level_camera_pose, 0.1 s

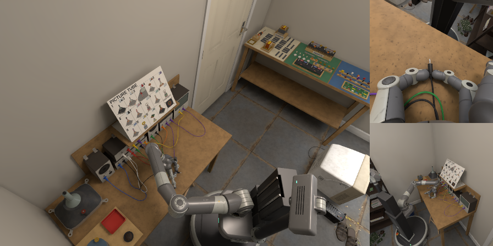R 43 1452 622, 61 76 -22, -22 -11 -97, 5, tips 0 -17 157, 30 125 157, 0 11 160, -30 125 156. Camera 1460, 6 81 59, 100 -7 0
R511863405561576478478489403005t500500500i500500500m500500500r500500500

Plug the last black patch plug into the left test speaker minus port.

R511864405561576477478489403000t500510494i500495505m500482488r500494505
